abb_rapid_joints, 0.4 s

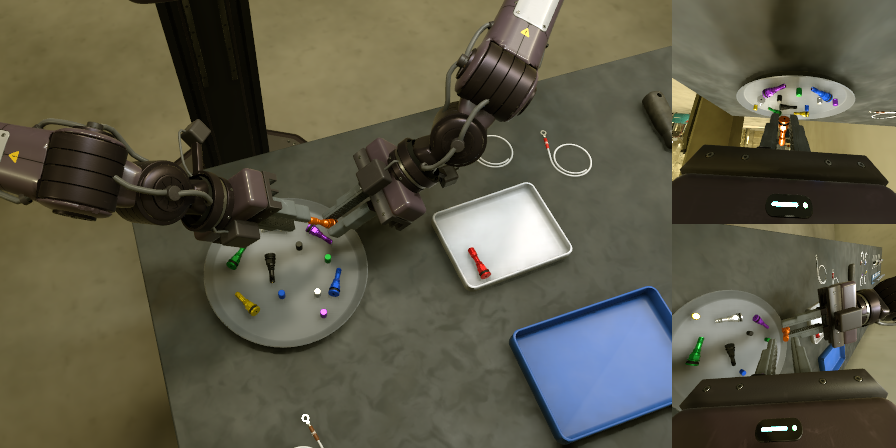R joints 58 44 -67 107 -57 5 154, 441 15 112, -1 72 -69, 17 68 71, 20. L joints 65 59 -85 106 -42 19 44, 442 74 69, -1 -76 -65, 100 -2 1, 15. Torso joints 725. Base. Camera 837 -70 824, -45 17 -88, 32 95 1
T_ROB_R: MoveAbsJ [57.9,43.7,-67.4,107.5,-57.4,4.7,153.8], vmax, fine, tool0;
T_ROB_R: g_MoveTo 19.9;
T_ROB_L: MoveAbsJ [64.7,58.8,-85.3,106.5,-42.4,18.8,44.5], vmax, fine, tool0;
T_ROB_L: g_MoveTo 14.6;
Set_torso [725.0];
Set_base [0.0,0.0,0.0];

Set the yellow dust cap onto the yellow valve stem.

T_ROB_R: MoveAbsJ [71.1,35.7,-78.0,108.7,-73.3,-5.3,150.9], vmax, fine, tool0;
T_ROB_L: MoveAbsJ [76.1,56.2,-90.3,101.5,-55.8,16.3,19.4], vmax, fine, tool0;
T_ROB_L: g_MoveTo 0.0;
Set_base [0.1,0.0,0.0];
